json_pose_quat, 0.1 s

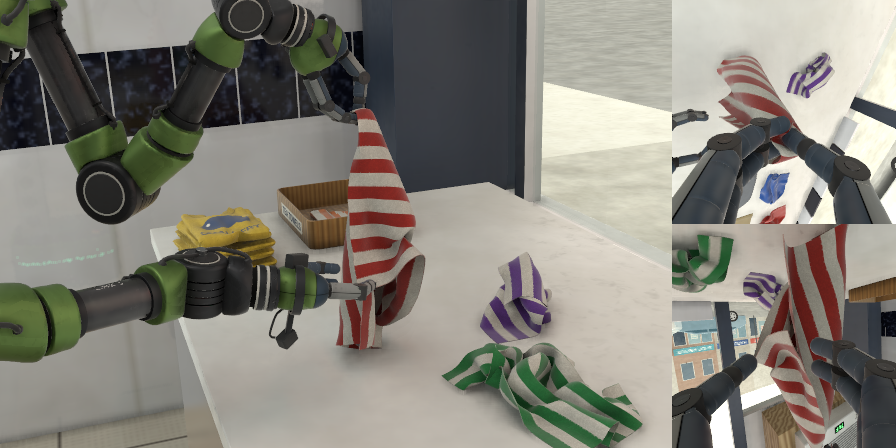R 472 -79 189, 83 50 -25, -51 86 0, 49, tips 0 -34 145, 12 33 146, -12 33 146. L 532 37 409, 44 0 -90, 89 14 43, 0, tips 0 7 145, 12 -3 147, -12 -3 147. Base. Camera 97 -1167 644, 30 90 -30, 94 -33 -5
{"right": {"position": [0.472, -0.079, 0.189], "rotation": [0.592, -0.209, 0.761, 0.163], "gripper": 0.049, "thumb": [0.000, -0.034, 0.145], "index": [0.012, 0.033, 0.146], "middle": [-0.012, 0.033, 0.146]}, "left": {"position": [0.532, 0.037, 0.409], "rotation": [0.169, 0.637, 0.737, 0.149], "gripper": 0.000, "thumb": [0.000, 0.007, 0.145], "index": [0.012, -0.003, 0.147], "middle": [-0.012, -0.003, 0.147]}, "base": [0.000, 0.000, 0.000]}

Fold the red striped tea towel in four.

{"right": {"position": [0.475, -0.077, 0.189], "rotation": [0.566, -0.249, 0.764, 0.186], "gripper": 0.044, "thumb": [0.000, -0.032, 0.145], "index": [0.012, 0.031, 0.146], "middle": [-0.012, 0.031, 0.146]}, "left": {"position": [0.532, 0.037, 0.410], "thumb": [0.000, -0.018, 0.130], "index": [0.012, 0.016, 0.136], "middle": [-0.012, 0.017, 0.136]}}
